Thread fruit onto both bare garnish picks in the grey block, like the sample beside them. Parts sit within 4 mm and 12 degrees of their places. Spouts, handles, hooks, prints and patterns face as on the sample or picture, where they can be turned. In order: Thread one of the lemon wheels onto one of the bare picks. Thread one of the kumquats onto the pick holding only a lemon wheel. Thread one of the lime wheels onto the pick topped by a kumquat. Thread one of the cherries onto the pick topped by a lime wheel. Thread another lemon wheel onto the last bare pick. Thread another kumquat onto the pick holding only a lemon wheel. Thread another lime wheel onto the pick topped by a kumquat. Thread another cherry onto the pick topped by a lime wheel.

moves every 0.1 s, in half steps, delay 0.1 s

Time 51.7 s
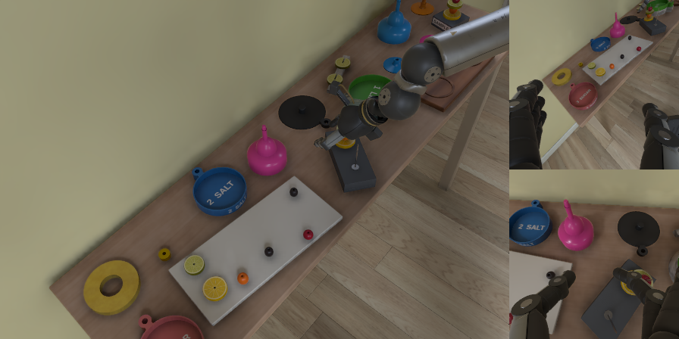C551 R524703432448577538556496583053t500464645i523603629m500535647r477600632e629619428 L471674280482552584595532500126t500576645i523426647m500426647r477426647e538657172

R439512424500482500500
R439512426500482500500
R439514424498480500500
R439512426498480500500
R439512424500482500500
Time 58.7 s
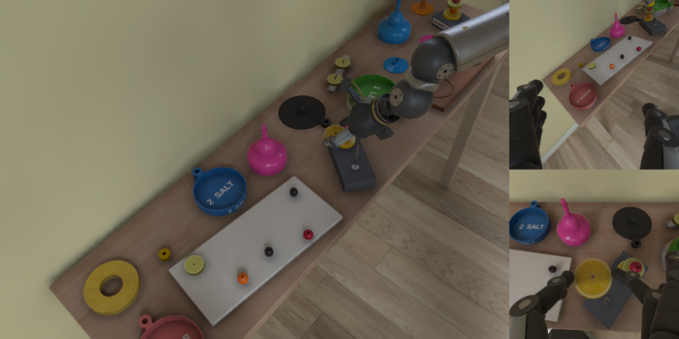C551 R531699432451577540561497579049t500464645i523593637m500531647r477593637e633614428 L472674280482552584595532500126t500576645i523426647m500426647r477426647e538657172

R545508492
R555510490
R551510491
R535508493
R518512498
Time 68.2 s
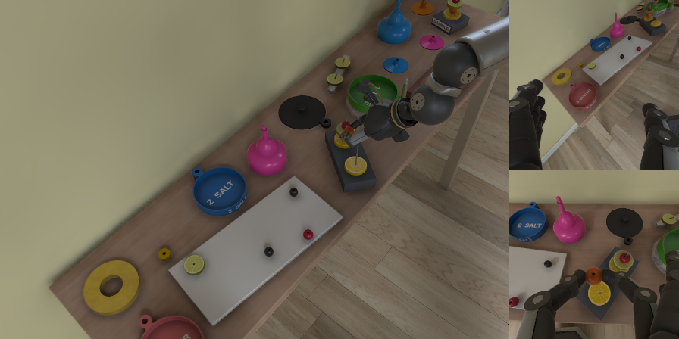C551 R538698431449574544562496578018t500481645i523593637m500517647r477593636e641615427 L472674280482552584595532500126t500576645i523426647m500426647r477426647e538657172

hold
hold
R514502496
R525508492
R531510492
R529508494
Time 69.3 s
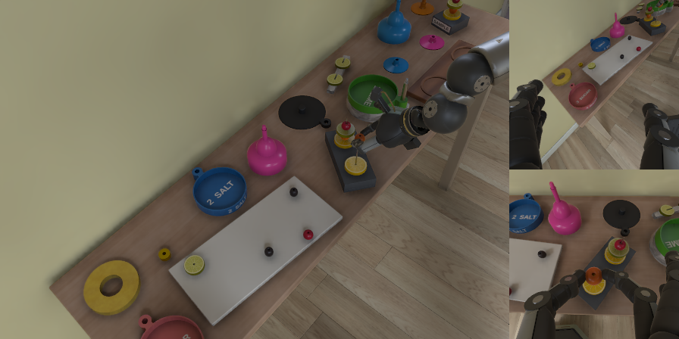C551 R545703429449574544562496578018t500481645i523593637m500517647r477593636e647618426 L472674280482552584595532500126t500576645i523426647m500426647r477426647e538657172

R502546500e486512502
R502556500e486522502
R502560498e484524504
R502552498
R502536500t500503499m500497499
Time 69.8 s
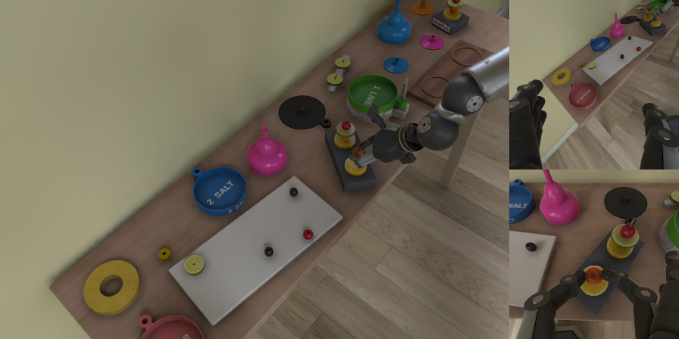C551 R545716429449574544562496578018t500481645i523593637m500517647r477593636e644622427 L472674280482552584595532500126t500576645i523426647m500426647r477426647e538657172

R502522500t500501500m500499500
R502508500t500499500m500501500
hold
Rt500499500m500501500
Rt500498500
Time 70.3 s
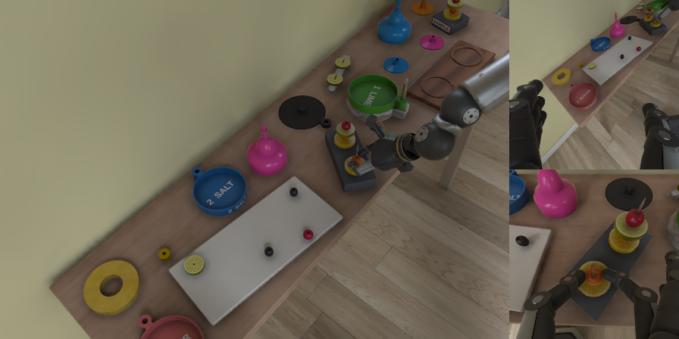C551 R545722429449574544562496578020t500480645i523593637m500518647r477593636e642625427 L472674280482552584595532500126t500576645i523426647m500426647r477426647e538657172

Rt500496500m500503500
Rt500494500i500503498m500507500r500503498
Ri500506495r500506496
Ri500508494r500507495
Rr500506495
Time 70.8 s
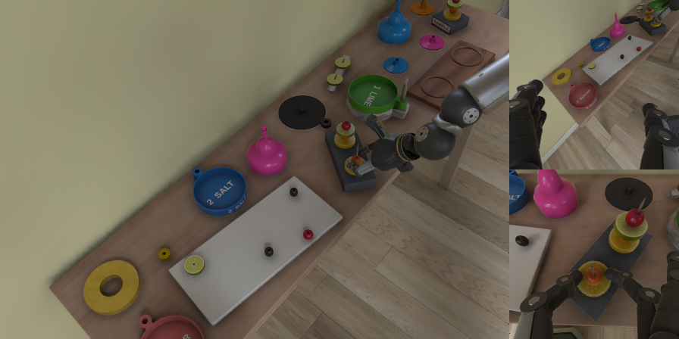C551 R545722429449574544562496578031t500475645i523595635m500524647r477596635e642625427 L472674280482552584595532500126t500576645i523426647m500426647r477426647e538657172

Ri500504496
R502494498r500503498
R502488498i500501498
R502476500i500502498
R502460500i500502498
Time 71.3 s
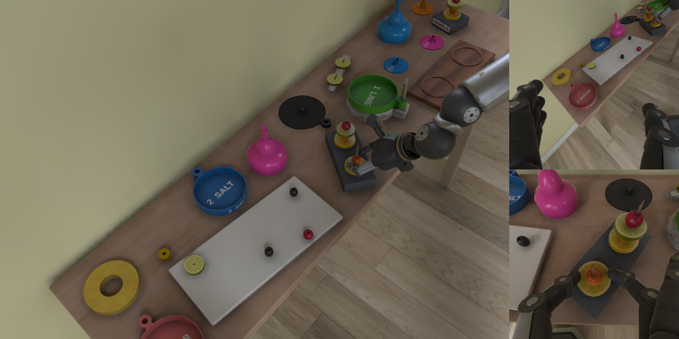C551 R545721429449574544562496578034t500473645i523598633m500525647r477603629e643624427 L472674280482552584595532500126t500576645i523426647m500426647r477426647e538657172

R499434496498500500500
R493414491498498500500
R471426480500494500500t500496500i500505495m500504500
R447450467500490498500t500492500m500507500e437470511
R427482456500486498500t500489500m500510500e411478512
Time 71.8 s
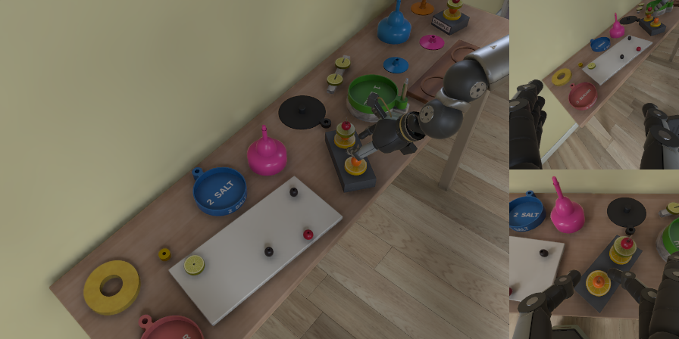C551 R542704427448574543560497580035t500473645i523597634m500526647r477603629e644618427 L472674280482552584595532500126t500576645i523426647m500426647r477426647e538657172

R414504449500484498500e396492510
R414516445500482498500e397500502
R416514445500482498500
R415514443498482500500
R415514443498482500500
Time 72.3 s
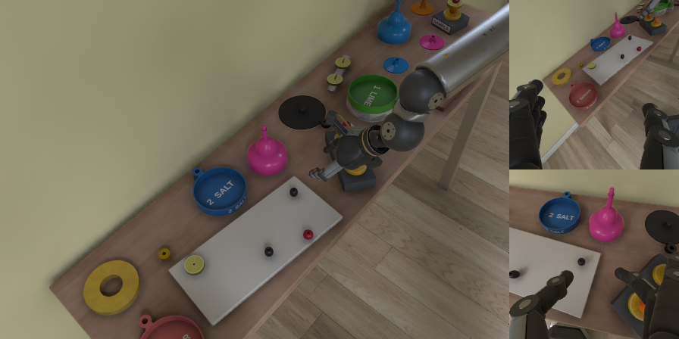C551 R519704413443575534547496588055t500462645i523598633m500536647r477603629e618616428 L471674280482552584595532500126t500576645i523426647m500426647r477426647e538656172

R416514447500484498500
R414516445500482498500
R414514445498482500500
R414514445498482500500
R416512447500482500500
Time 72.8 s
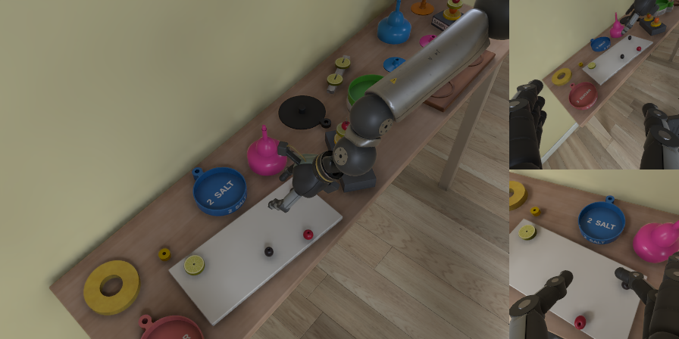C551 R494709398440576523532496595056t500462645i523598633m500536647r477602629e594619422 L471674280482552584595532500126t500576645i523426647m500426647r477426647e538656172

R416512447500482500500
R414514445500482500500
R414514445498482498500
R416514447498484498500
R414516447500484500500
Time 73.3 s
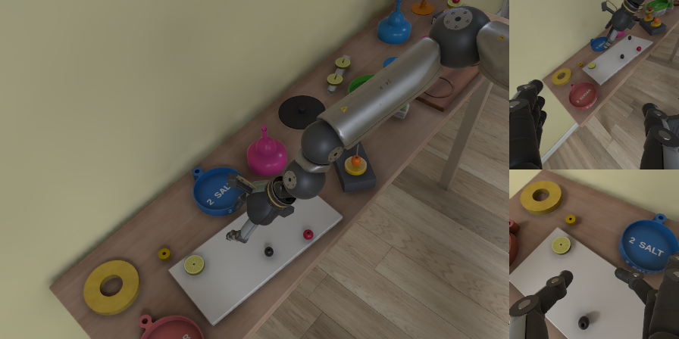C551 R470713382438577512516497599056t500462645i523598633m500536647r477602629e574624410 L471674280482552584595532500126t500576645i523426647m500426647r477426647e538657172

R420518450500484500500
R429524455500484500500
R451528470500490500500
R480528485500496500500
R495516497500498502500
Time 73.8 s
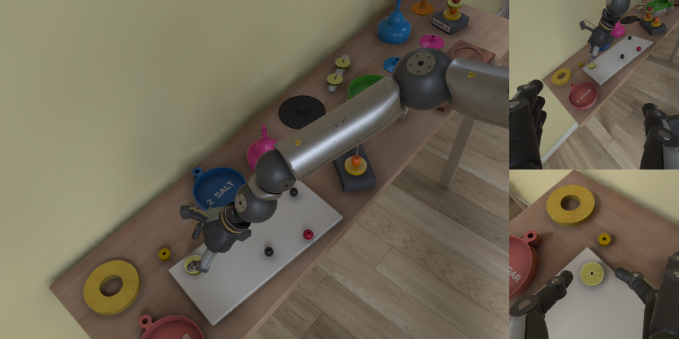C551 R449720370438578503502497600056t500462645i523598633m500536647r477602629e558630393 L471674280482552584595532500126t500576645i523426647m500426647r477426647e538657172

R502504502
hold
hold
R500516500
R498536500
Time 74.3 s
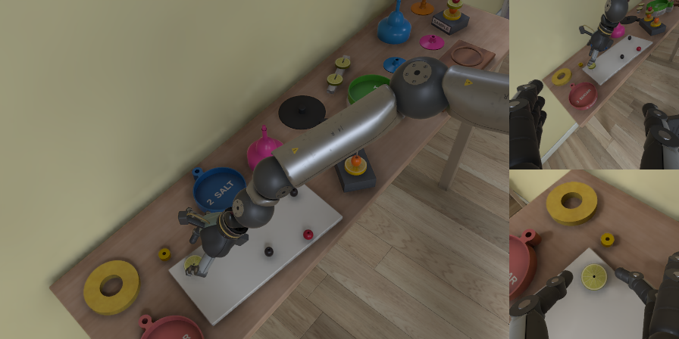C551 R448722369437578503501497600056t500462645i523598633m500536647r477602629e558632392 L472674280482552584595532500126t500576645i523426647m500426647r477426647e538657172

R500544500
R502538500t500502500m500498500
R502522502t500506500m500495500
R504508501m500494500
R504500499t500505500m500494500
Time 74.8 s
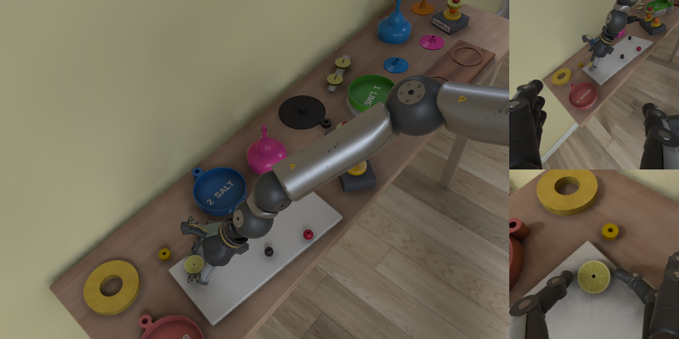C551 R447732369437578503501497600053t500463645i523598633m500534647r477602629e556638388 L471674280482552584595532500126t500576645i523426647m500426647r477426647e538657172

R504500501500500500500t500506499m500494499
R502500502t500506499m500494499
Rt500506500m500494500
Rt500503499i500504496m500496499r500499501
Ri500502498m500496499r500497503
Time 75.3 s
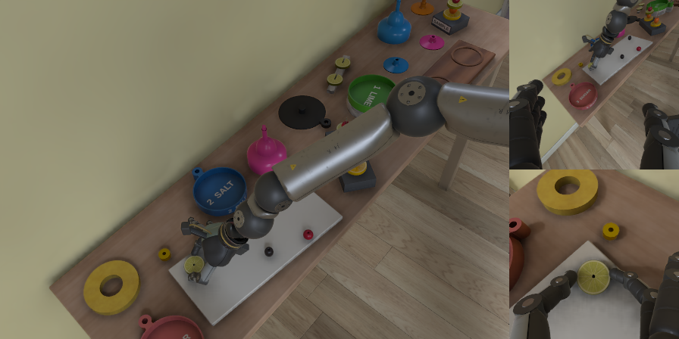C551 R447732369437578502501498600041t500468645i523598633m500528647r477602629e556638388 L472674280482552584595532500126t500576645i523426647m500426647r477426647e538657172

R502498502i500501499r500496503
R504484501i500501499r500496503
R509470505500502500500i500501499r500497502
R529460518500506500500r500495504
R551462533500510500500
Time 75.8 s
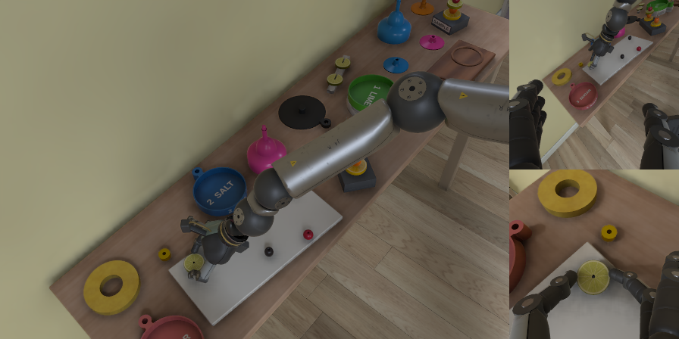C551 R448729369437578503502498600041t500468645i523595636m500527647r477598633e557636390 L471674280483552584595532500126t500576645i523426647m500426647r477426647e538657172

R567466545500514502500
R580472552500516500500
R582474553500516500500
R578472554500516500500
R580474556498518500500
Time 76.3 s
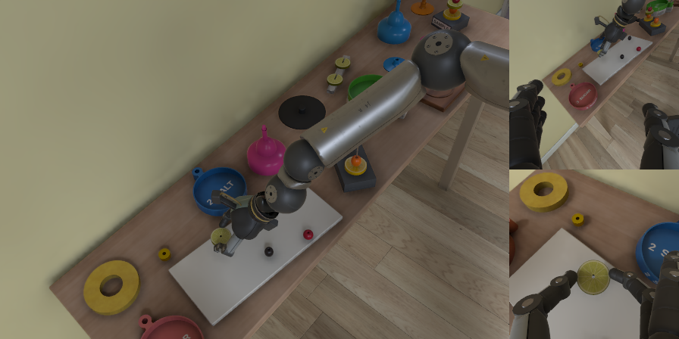C551 R466721382438577511515497599041t500468645i523594636m500527647r477593637e570628407 L472674280482552584595532500126t500576645i523426647m500426647r477426647e538657172

R580472556498518500500
R582474555500516498500
R580474554500516498500
R580472556500518500500
R580474554500518500500
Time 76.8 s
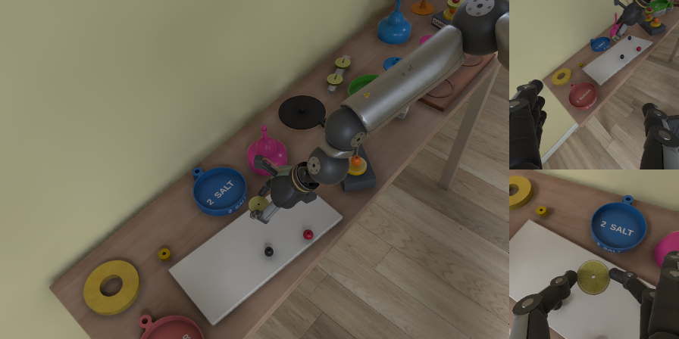C551 R487714397441578521531498595041t500468645i523594636m500527647r477593637e589622419 L472674280483552584595532500126t500576645i523426647m500426647r477426647e538657172

R580474556500518500500
R580474556500516500500
R580474556500516500500e571476520
R580474556500518500500e571478516
R580474554500518500500
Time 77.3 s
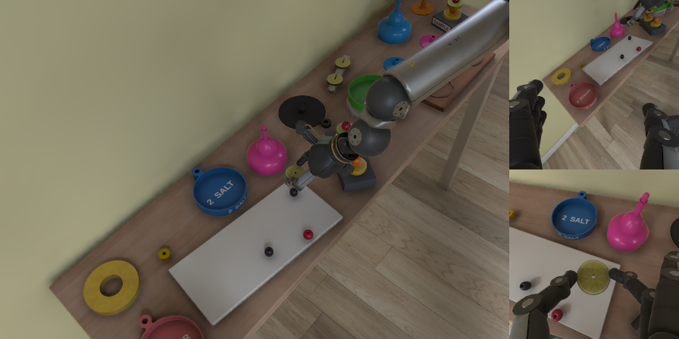C551 R509707413444578530546498589041t500468645i523594636m500527647r477593637e609617427 L472674280483552584595532500126t500576645i523426647m500426647r477426647e538657172

R578474554500516500500
R578474554500516498500
R574476550500516498500
R556480537500512500500
R536488523500508500500
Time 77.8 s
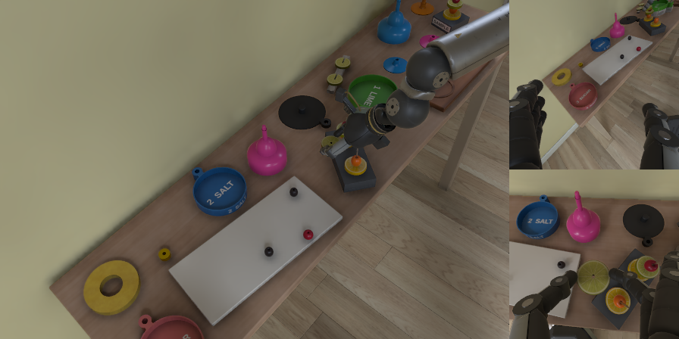C551 R530700428450578538559498581041t500468645i523594636m500527647r477593637e631614428 L472674280482552584595532500126t500576645i523426647m500426647r477426647e538656172

R518494512
R505498503502502500500
hold
R502498498
R504498497
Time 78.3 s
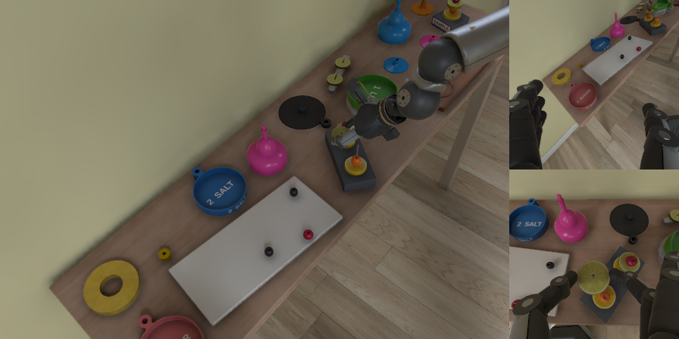C551 R534699431452578541562497578041t500468645i523594636m500527647r477593637e636614428 L472674280482552584595532500126t500576645i523426647m500426647r477426647e538656172

R512500496
R522504495
R535510493
R543512492
R537510493
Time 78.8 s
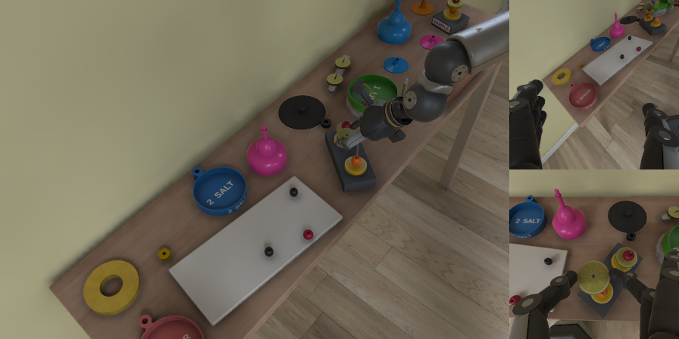C551 R539700430452578541562497578041t500468645i523594636m500527647r477593637e640615428 L472674280482552584595532500126t500576645i523426647m500426647r477426647e538656172

R527508494
R516512498
R506516499
R500518500
R500522500e492504503
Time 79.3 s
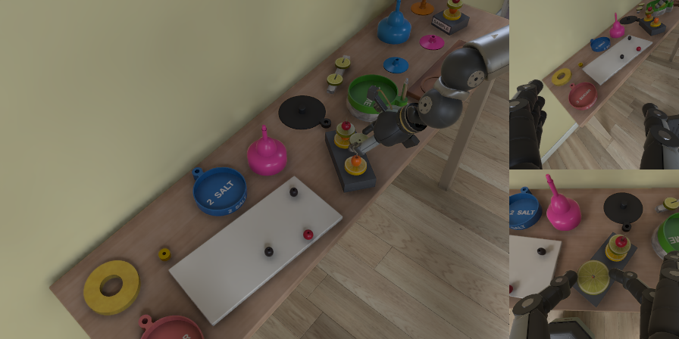C551 R545703429452578541562497578041t500468645i523594636m500527647r477593637e646617426 L472674280482552584595532500126t500576645i523426647m500426647r477426647e538656172

R502536500e490508501
R502546500
R502546498
R502538500t500502500i500503498
R502522498t500501500i500501499m500499500
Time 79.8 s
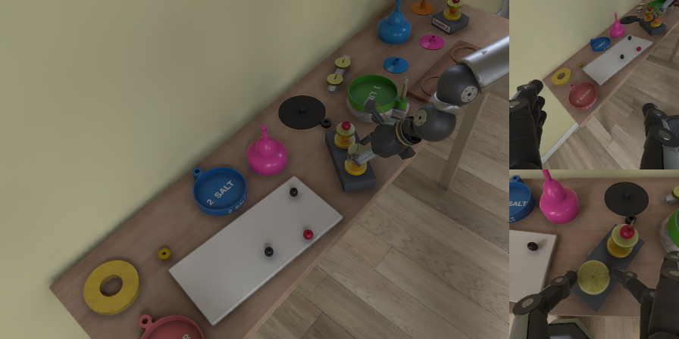C551 R544714429452578541562497578041t500468645i523594636m500527647r477593637e643621427 L472674280482552584595532500126t500576645i523426647m500426647r477426647e538656172

R502508498t500499500i500501500m500501500
hold
Rt500499500i500499501m500501500
Rt500498500i500499501m500501500
R502498500t500496500m500503500
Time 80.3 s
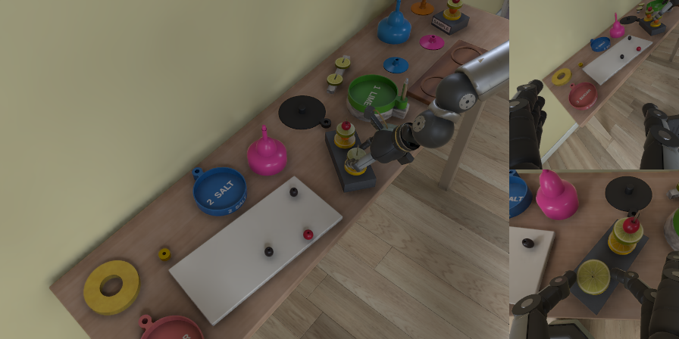C551 R544717429452578541562497578044t500467645i523594637m500529647r477593637e643622427 L472674280482552584595532500126t500576645i523426647m500426647r477426647e538656172

Rt500493500i500503498m500507500r500503498
Rt500495500i500506495r500506495
Rt500497500i500505496r500507495
Rr500506495
R502494500i500504496
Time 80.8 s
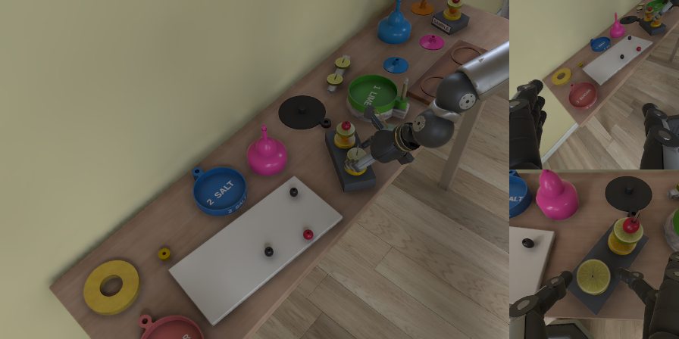C551 R544717429452578541562497578056t500462645i523597634m500536647r477600632e643622427 L472674280482552584595532500126t500576645i523426647m500426647r477426647e538656172

R502488500i500504496
R502476500r500501499
R502460498
R494438489500496500500i500506494
R485428476500492500500t500502500i500505496m500498500
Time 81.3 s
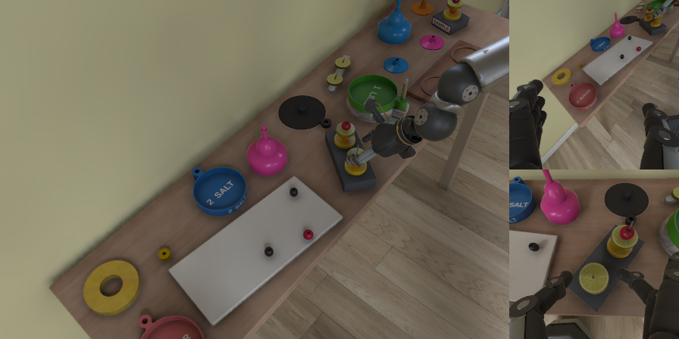C551 R544710429452578540562498579056t500462645i523598633m500536647r477601631e644620427 L472674280482552584595532500126t500576645i523426647m500426647r477426647e538656172

R467450452500486500500t500505500m500495500e465474507
R452484430500480500500t500509500m500491500
R442508419502476500500t500511500m500495500r500502498
R440518417502476500500t500505500m500495500
R440518417500476500500t500505500m500495500
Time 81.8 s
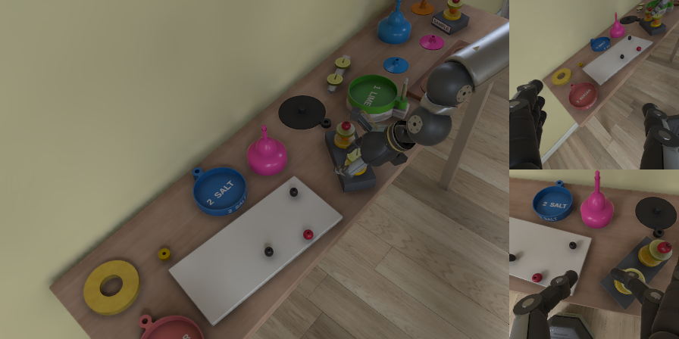C551 R532704413446577532548497588041t500470645i523602629m500529647r477601631e633616428 L471674280482552584595532500126t500576645i523426647m500426647r477426647e538656172

R442520413500474500500t500502500i500499500m500495499r500501499e415510500
R444522417500476500500t500503500i500497502m500495499r500499500e416512493
R445526421500476500500t500501500i500501499m500499500r500502498e419514487
R452542432500480502500t500503499i500500501m500496499r500502498
R467558450500484502500t500501500i500502499m500501500r500504496
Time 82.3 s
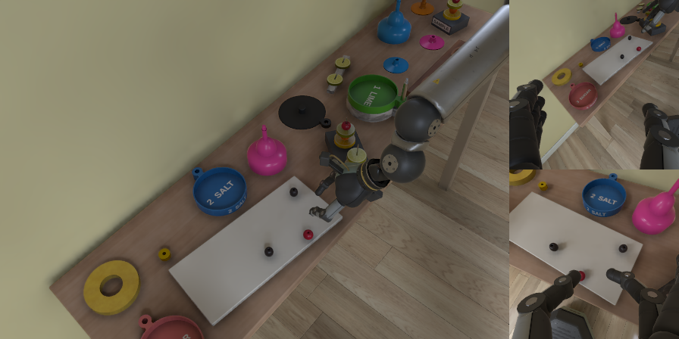C551 R516711390440577519526496596033t500473645i523602630m500524646r477598633e610620427 L472674280482552584595532500126t500576645i523426647m500426647r477426647e538657172

R484554474
R497542490m500502501
R502522500
hold
R504500499500498500500r500504496
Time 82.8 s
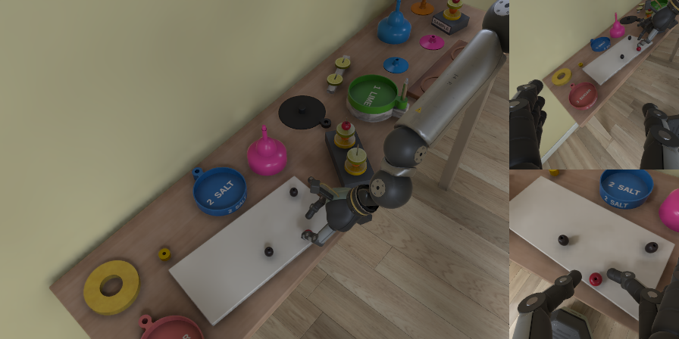C551 R512722384438577516522497598033t500474645i523602629m500525647r477597634e603628425 L472674280482552584595532500126t500576645i523426647m500426647r477426647e538657172

R504500499
R502498502500500500500
R502498502
R502502500r500504497
R504516501
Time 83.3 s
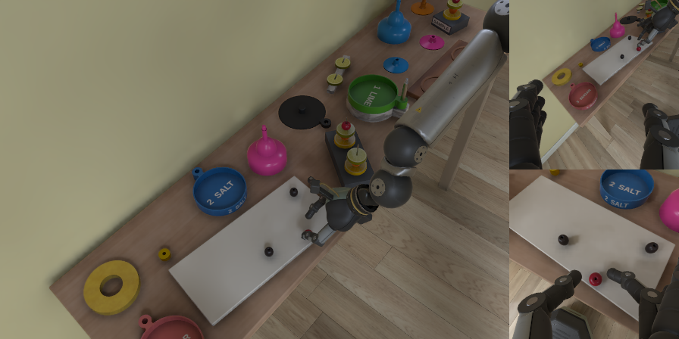C551 R512722384439577516521496598033t500474645i523603629m500525647r477597634e603628425 L472674280482552584595532500126t500576645i523426647m500426647r477426647e538657172

R505532503
R505540503r500504496
R502536502t500501500m500498500
R504522499t500505500m500495500
R504510499m500495500
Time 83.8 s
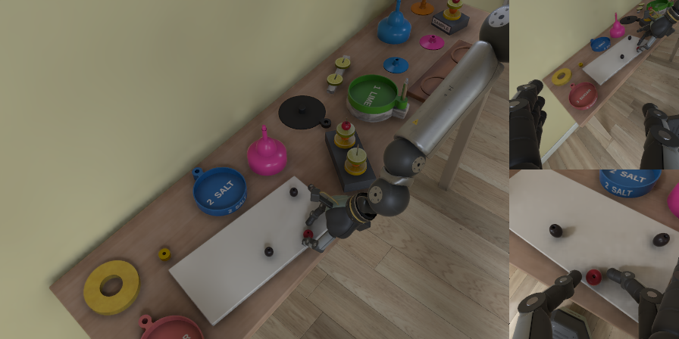C551 R512731385439577516521496598031t500475645i523603629m500524647r477599632e603632424 L471674280482552584595532500126t500576645i523426647m500426647r477426647e538657172

R502502500t500505500m500495500
Rt500505500m500495500
Rt500505500m500495500
Rt500505500m500495500
Rt500501500m500497499
